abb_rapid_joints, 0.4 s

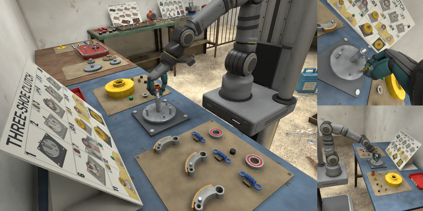R joints -5 -10 -12 128 -6 23 5, 450 -39 72, 4 -1 -100, 99 -13 4, 7, tips 13 29 104, 20 49 105, 6 48 105. Torso joints 369. Base. Camera 731 495 405, -39 -75 -54, -86 51 -8
MoveAbsJ [-5.4,-10.4,-11.9,127.8,-6.3,23.3,5.0], vmax, fine, tool0;
g_MoveTo 6.5;
Set_thumb [13.1,29.4,103.8];
Set_index [19.6,48.7,105.0];
Set_middle [5.7,48.4,105.2];
Set_torso [368.6];
Set_base [0.0,0.0,0.0];

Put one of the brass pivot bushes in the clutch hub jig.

MoveAbsJ [-5.2,-8.2,-12.1,130.6,-6.2,18.2,5.1], vmax, fine, tool0;
g_MoveTo 0.0;
Set_thumb [13.7,38.8,100.7];
Set_index [19.4,43.9,103.9];
Set_middle [5.3,43.8,102.9];
